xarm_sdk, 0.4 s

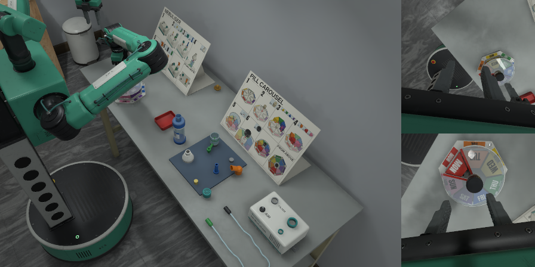R 455 86 164, 1 1 -100, 64 77 1, 60. L 442 322 312, 0 -1 -100, 71 -70 1, 44. Base. Camera 2 -1215 1239, 38 53 -76, 82 -57 1
right.set_servo_cartesian([454.7, 85.6, 164.1, 179.4, 0.2, 140.4])
right.set_gripper_position(461)
left.set_servo_cartesian([442.4, 322.0, 311.7, 179.5, 0.4, 45.4])
left.set_gripper_position(342)
base.move(0.0, 0.0, 0.0)

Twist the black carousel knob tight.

right.set_servo_cartesian([442.6, 65.1, 221.2, 179.7, 0.2, 140.4])
left.set_servo_cartesian([442.5, 321.9, 311.7, 179.5, 0.3, 45.4])
base.move(0.0, 0.1, 0.0)
